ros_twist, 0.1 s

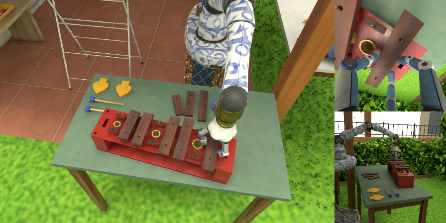R 671 47 157, 1 -3 -100, 13 99 -2, 47, tips 0 -40 147, 23 16 144, -22 16 144. Base. Camera 1113 -63 901, -60 -9 -79, -15 99 0

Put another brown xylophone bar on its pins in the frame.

twist: {linear: {x: -0.009, y: -0.004, z: 0.063}, angular: {x: 0.00, y: 0.00, z: 0.00}}
gripper: {position: 0.067}
thumb: {thumb_x: 0.000, thumb_y: 0.006, thumb_z: 0.010}
index: {index_x: 0.019, index_y: 0.003, index_z: 0.010}
middle: {middle_x: -0.019, middle_y: 0.003, middle_z: 0.010}
cmd_vel: {linear: {x: 0.000, y: 0.000}, angular: {z: 0.00}}
